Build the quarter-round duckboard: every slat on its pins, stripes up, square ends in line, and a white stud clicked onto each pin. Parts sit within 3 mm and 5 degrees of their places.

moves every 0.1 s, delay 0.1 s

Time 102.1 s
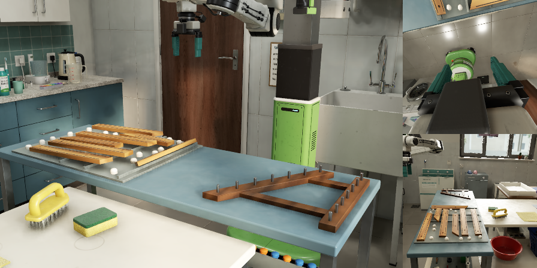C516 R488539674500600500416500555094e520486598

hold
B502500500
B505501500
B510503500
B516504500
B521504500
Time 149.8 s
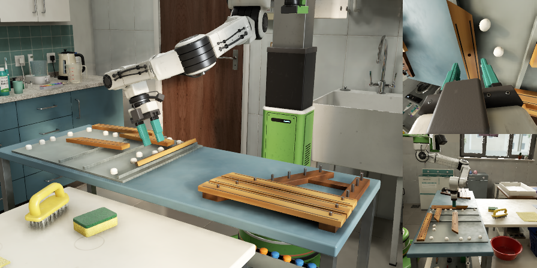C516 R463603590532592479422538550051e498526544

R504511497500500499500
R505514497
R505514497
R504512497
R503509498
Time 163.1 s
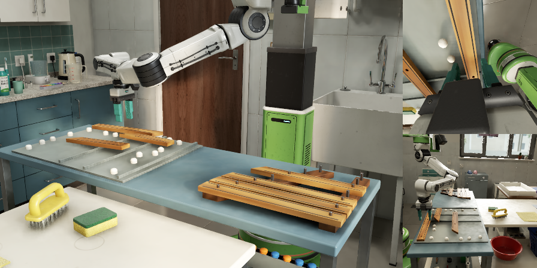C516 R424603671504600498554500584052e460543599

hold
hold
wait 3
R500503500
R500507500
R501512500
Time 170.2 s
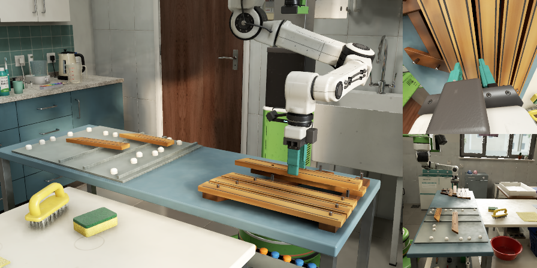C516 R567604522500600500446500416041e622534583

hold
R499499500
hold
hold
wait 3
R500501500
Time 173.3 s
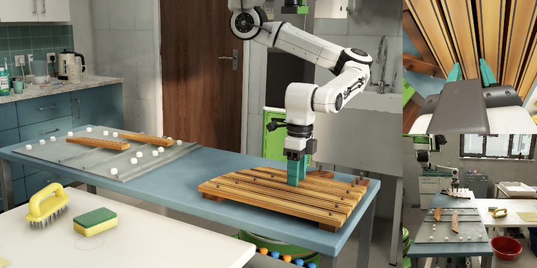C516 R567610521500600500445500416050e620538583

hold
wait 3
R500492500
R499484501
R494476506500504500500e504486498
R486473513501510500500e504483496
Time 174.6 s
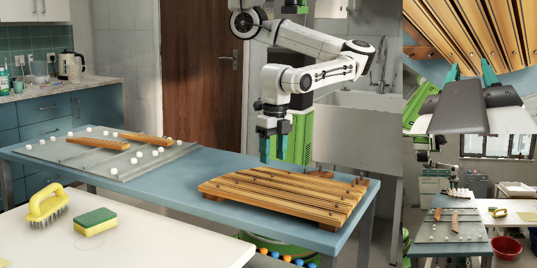C516 R550600536500600500414500448051e621532580

R457500538500533500500e483501475
R457500538501532500500e478503470
R458500538501532500500e474505468
R458499538500533500500e468505465
R458499539500533501500e460506464
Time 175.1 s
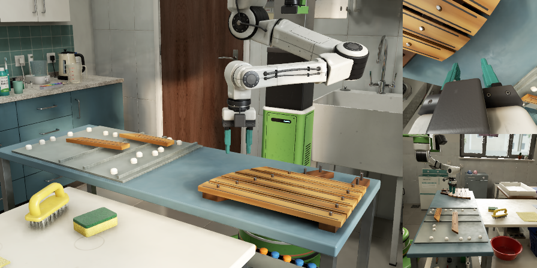C516 R527600556500600500400500506051e611532565

R458500540500532500500e454508462
R459500540501532500500e446509463
R459500540501533500500
R460499541500533500500
R460499542500532501500
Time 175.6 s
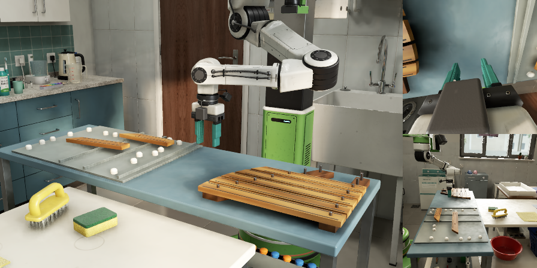C516 R505600577501600500422500563051e584537545

R460500542500532501500
R461500542500532500500e419508488
R461500543500533500500e417505495
R461499543500533500500e419504503
R462499544501532500500e422503511
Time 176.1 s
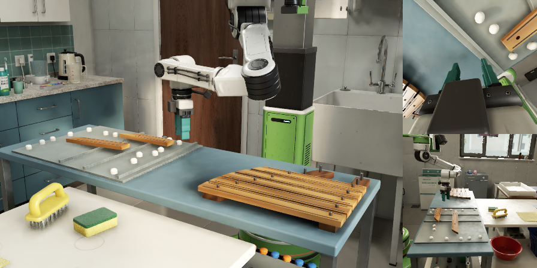C516 R484600599500600500471500596051e542542537

R462500544501532500500e426500517
R462500544500532501500e430498522
R462499543500532501500e434495527
R463500542500532500500e440494529
R468501537501528500500e452494528
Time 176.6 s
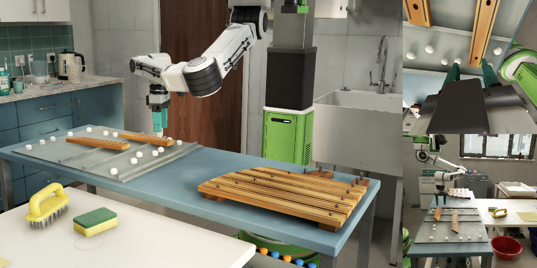C516 R463599622500600500530500595051e503541547

R475502529501522501500
R483504519500512501500
R490507511
R495505505
R499502501
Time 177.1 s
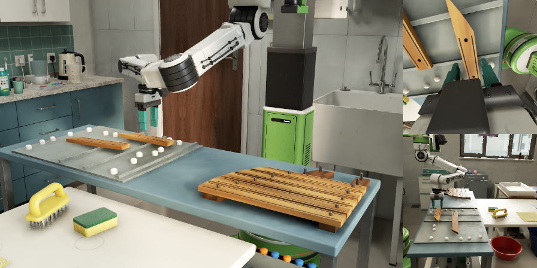C516 R453602634500600500554500584051e485540558

hold
hold
hold
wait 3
R500503500
R500507500
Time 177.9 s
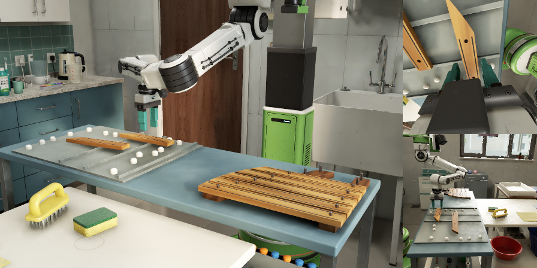C516 R453602634500600500554500584051e485541558

R500512500
R500515500
R500515500
R500513499
R500511500
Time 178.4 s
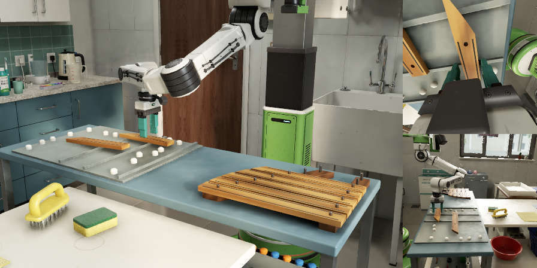C516 R453609634500600500554500584051e487544559

R500508500
R500504500
hold
hold
R500499501500501500460
R500499501500501500460
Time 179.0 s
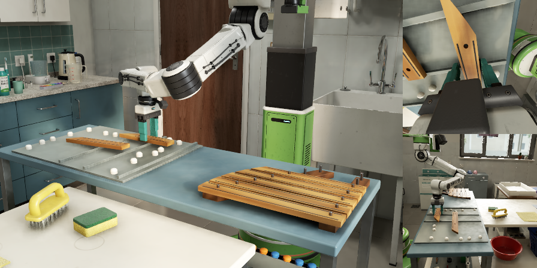C516 R453612634500600500554500584051e488546559

R500500500500500500460
hold
R500500500500500500460
R500500500500500500490
R500500500500500500490
R500500500500500500490
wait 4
R500493500
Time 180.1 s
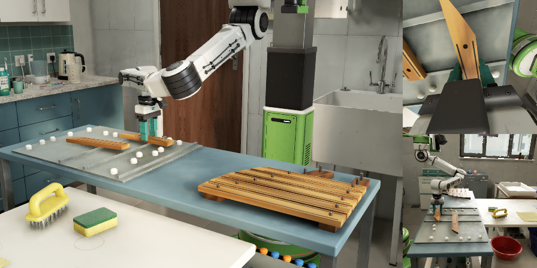C516 R453612634500600500555500584041e487546559

R501484499e497490496
R505473495e499484491
R511467489e506483485
R522476477e522487476
R533490466e538491469
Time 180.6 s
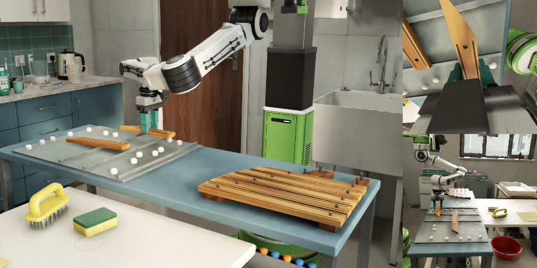C516 R455602631500600500555500584041e488540555

R538498461e548492466
R538500461e553492468
R538500460e557488471
R538500460e560484474
R538500461e562481478
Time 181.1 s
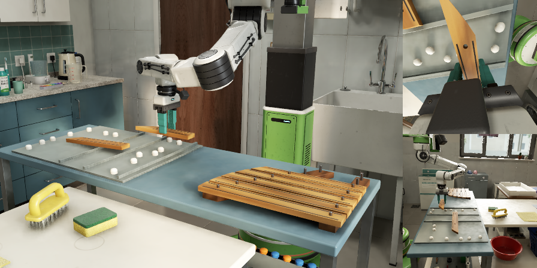C516 R474600612500600500555500584041e513535539

R539500461e566479483
R540499462e569477488
R541499463e571474494
R542499465e571471500
R543499466e577479510
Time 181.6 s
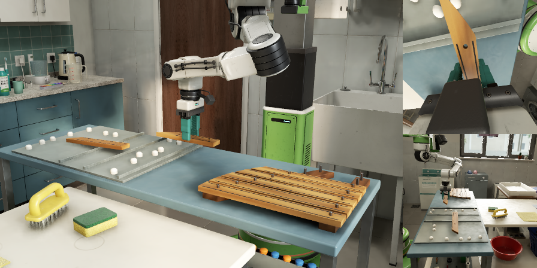C516 R495600591500600500555500584041e550524532

R544500468e587495523
R545500469e589506537
R546500471e586508547
R547500472e579509556
R548499474e568501558
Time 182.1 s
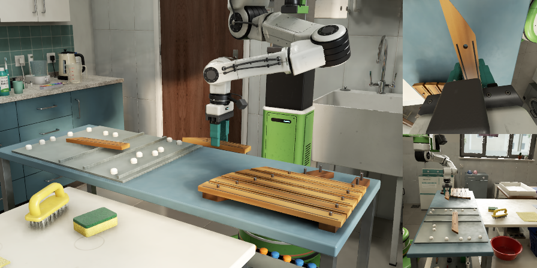C516 R519600575500600500555500584041e594520547

R549499476
R550500478
R551500479
R552499481
R552499482
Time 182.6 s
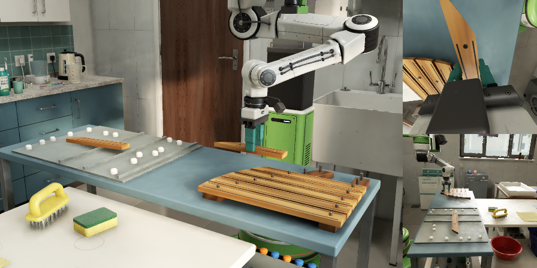C516 R545600562500600500555500584041e622512574

R552500482
R552500483
R552500483
R552499483
R552499483
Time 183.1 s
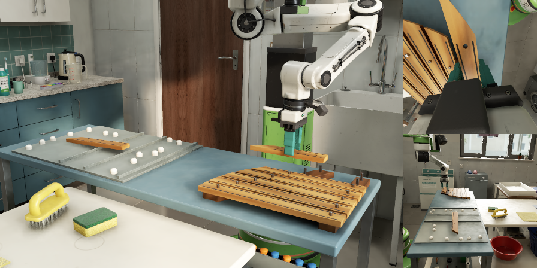C516 R573600553500600500555500584041e631500595

R551500483
R546504484
R538508486e502505508
R525510491e501507503
R512510495e500508499
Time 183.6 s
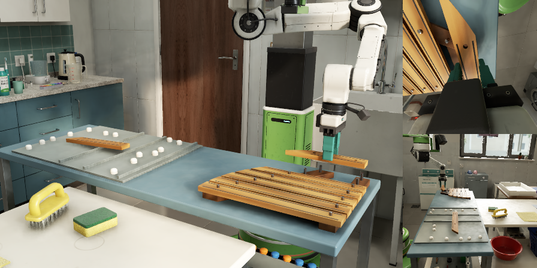C516 R598602545500600500555500584041e634499606

R504506499e500504499
hold
hold
R499500500
hold
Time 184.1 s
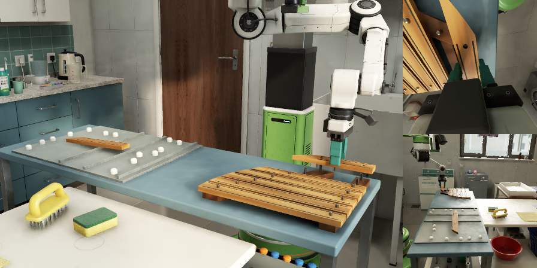C516 R602604544500600500555500584041e634501606

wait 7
R500501500
R500503499
R500504499
R500504500
R500504501
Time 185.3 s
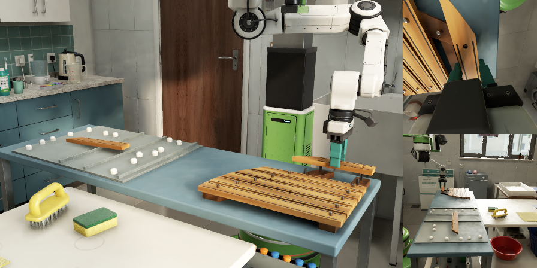C516 R602605543500600500555500584041e634502605

R500504500
R500504500
R500503500
R500502500
hold
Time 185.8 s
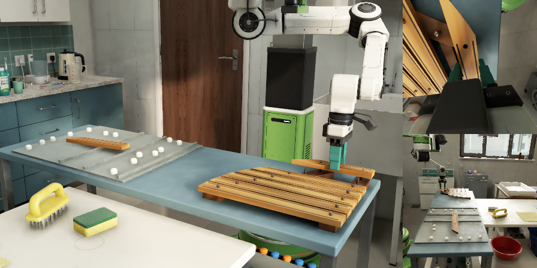C516 R602608544500600500555500584041e634504605

hold
hold
R500501500
R500504500
R500506501
R500507501
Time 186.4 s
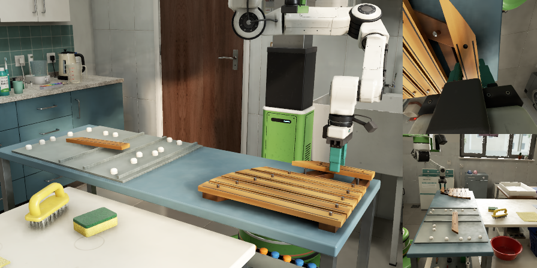C516 R602609543500600500555500584041e634505605

R500507500
R499505500
hold
R500500500
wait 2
R500500500500500500510
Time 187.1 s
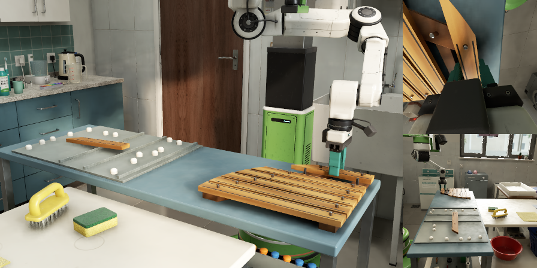C516 R602612544500600500555500584041e634507604

hold
hold
hold
hold
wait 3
R500492500
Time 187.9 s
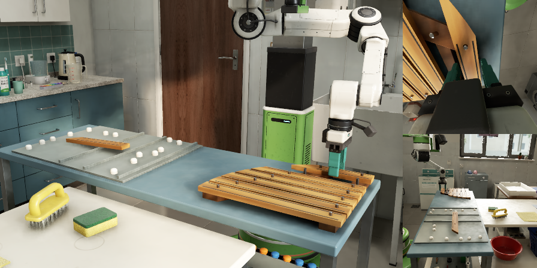C516 R602612544500600500555500584051e634507604

R499483501
R492472503e500477502
R483467507
R468477512
R454491518
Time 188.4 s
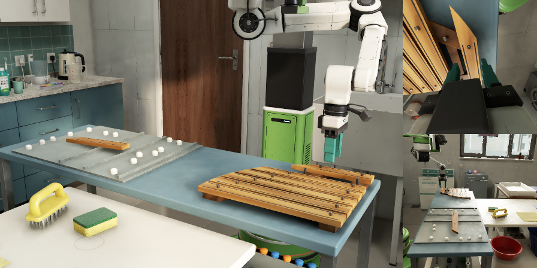C516 R597600545500600500555500584051e634499605

R447499520
R447500520
R447500520500500500500e492507470
R446499520500500499500
R447499520
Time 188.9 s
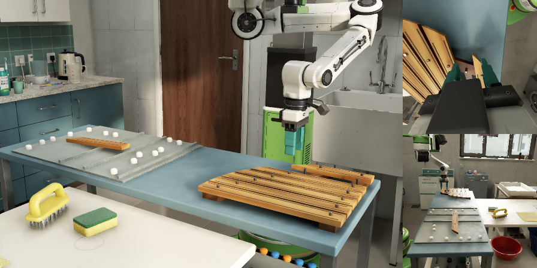C516 R569600556501600499555500584051e631500595

R447500520
R447500520
R447500521500500500500
R447500521
R447500521
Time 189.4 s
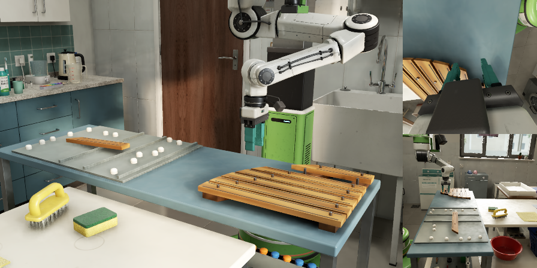C516 R540600566501600499555500584051e620513572

R447500522
R448499522500500499500
R448499522
R448500522499500500500
R448500522
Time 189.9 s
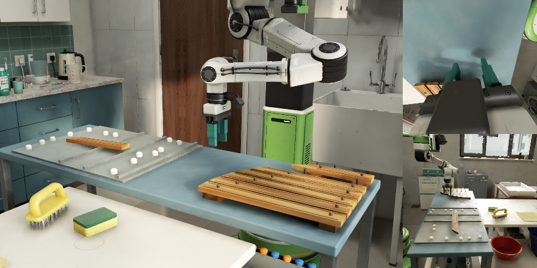C516 R512599577502600499555500584051e591532547

R448500522
R448500523
R448500523500500499500
R448500523e425507497
R449500523e427495498
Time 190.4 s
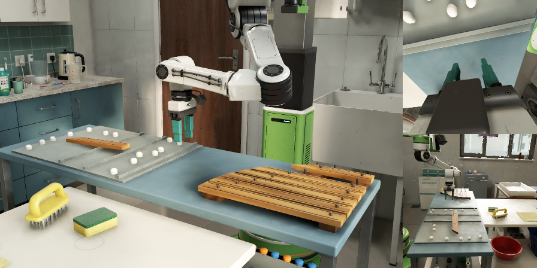C516 R484599589503600499554499584051e552546539

R449499523e432496505
R448499523e438502513
R448500523e443502517
R448500523499500500500
R448500523
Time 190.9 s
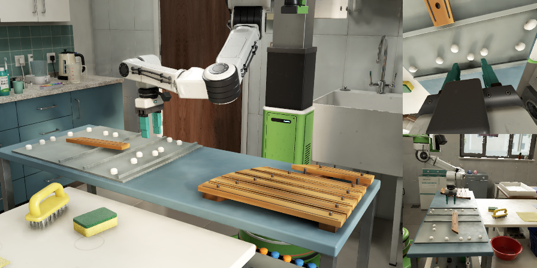C516 R457599601504600498554499584051e516545543

R448500523
R449500522
R448499522
R448499522e457490530
R449500521e459488532
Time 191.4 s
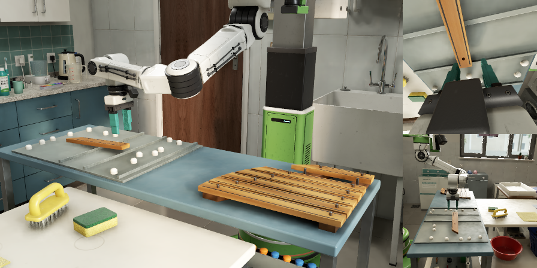C516 R429599613505600497554500584051e489544557

R452501519e464489532
R458502517500500500500
R471505511
R484506505
R493504500
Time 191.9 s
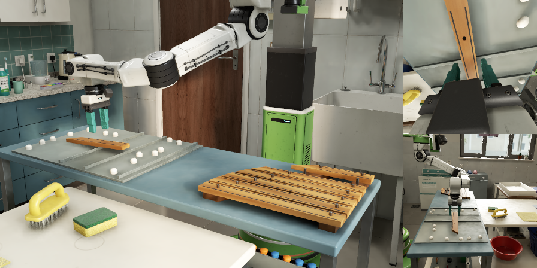C516 R409601622506600497554499584051e471540573

hold
R499500499
hold
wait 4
R501503500
R501507500
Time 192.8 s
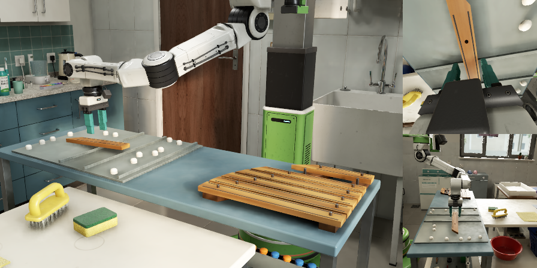C516 R407602622505600497554499584051e471540574

R501513499
R501516499499500500500
R501516500
R501513501
R501510500
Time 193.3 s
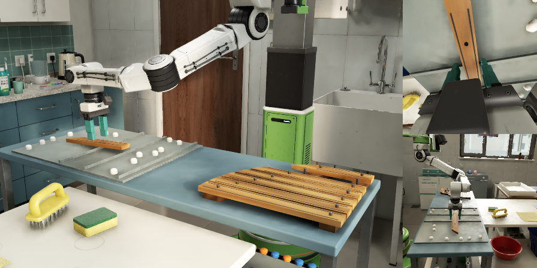C516 R408608622505600497554500584051e471543575

R500508500
R500505500
hold
hold
R500499500500500500460
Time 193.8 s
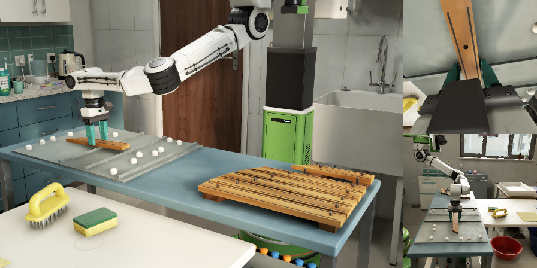C516 R408612622505600497554500584051e472545576

R500499500500500500460
R500499500500500500460
hold
R500500500500500500460
R500500500500500500490
R500500500500500500490
R500500500500500500490
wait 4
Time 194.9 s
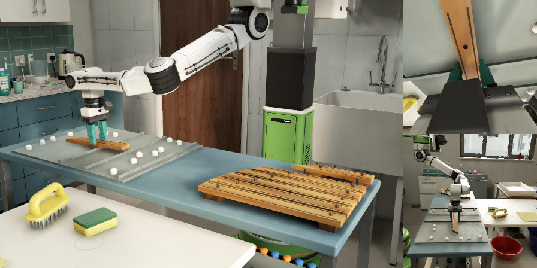C516 R408612622505600497554500584041e472545576

R500492500
R501483500
R508471497e502487487
R517466492e508485478
R532475484500500500500
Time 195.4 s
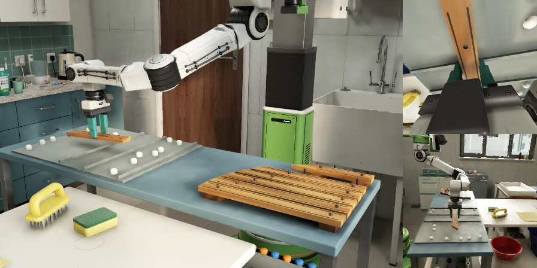C516 R410604621504600496554501584041e472542573

R545490478
R552499475501500500500
R552500475e544508465
R552500475e545505468
R553500475e547505471
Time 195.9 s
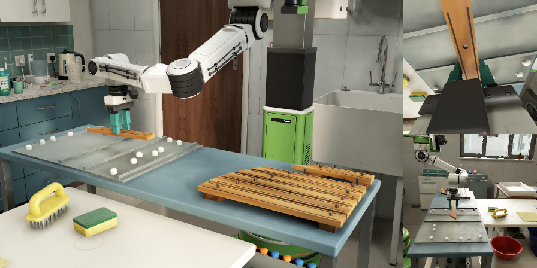C516 R434599609503600497554500584041e490544556

R553500475500500500500e551505474
R553500475e553503476
R553500475e556501479
R553500475e558498481
R552499475e561495484
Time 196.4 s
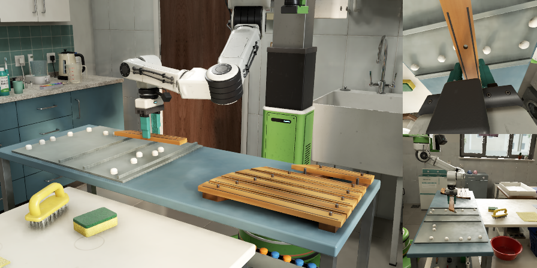C516 R462599596503600497554501584041e518546542

R552500475501500500500e565493488
R552500475e568489492
R552500475
R552499475
R552500475
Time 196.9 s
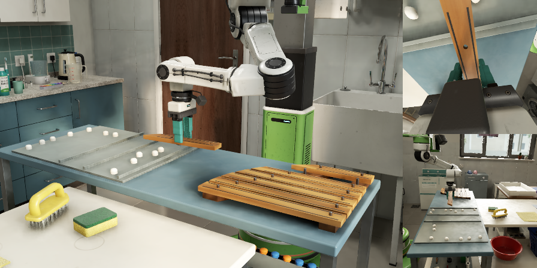C516 R490599583502600498554500584041e553541537

R552500475500500500500
R552499475
R552499476
R552499476501500500500
R552499475e563475543
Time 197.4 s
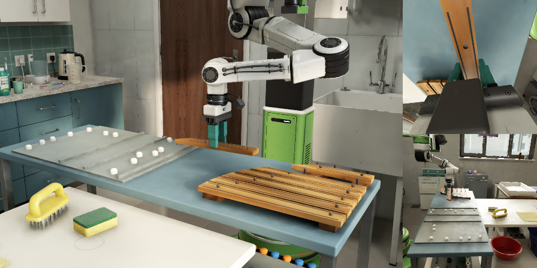C516 R518600571502600499555500584041e591528547

R552499475e560483551
R551500475
R551500475
R552500475500500500500
R552499475500500501500
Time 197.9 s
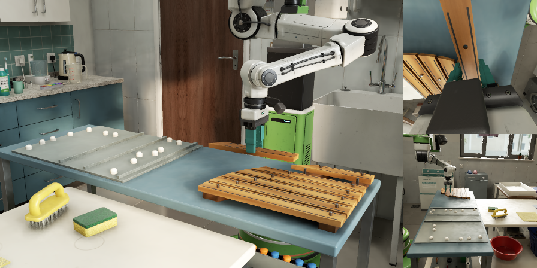C516 R545600557502600499555500584041e619516571

R552499475
R552500475
R552500475
R551500476
R546503478
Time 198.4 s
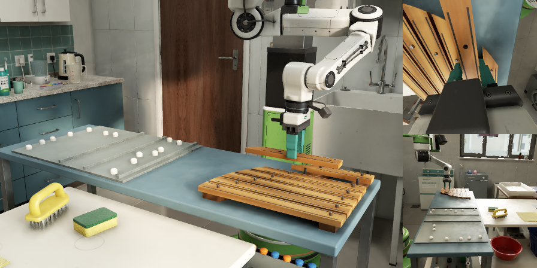C516 R573600544501600500555500584041e630506591

R540507481500500500500
R526510487
R513510494
R504506498
hold
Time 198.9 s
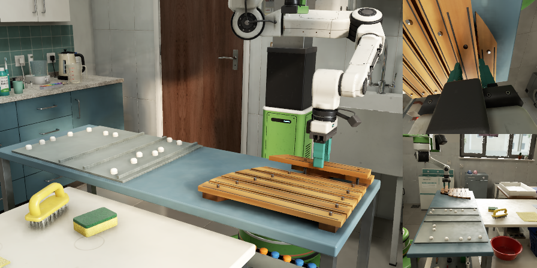C516 R588604537500600500555500584041e632508597

hold
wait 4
R500502500500500501500
R500504500
R500504500
R499504500
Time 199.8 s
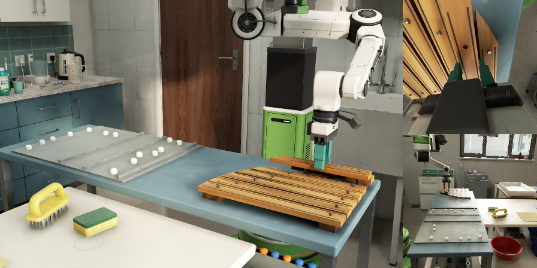C516 R588605537500600500555500584041e632509597

R499504500
R500504500
R500504500
R500504500e499499497
R500502500e499498497
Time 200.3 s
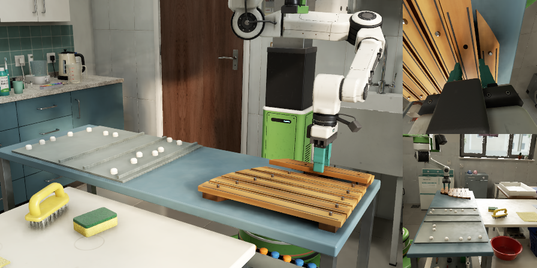C516 R588607537500600500555500584041e632511597

hold
hold
hold
R500502500
R500504500
R500505500
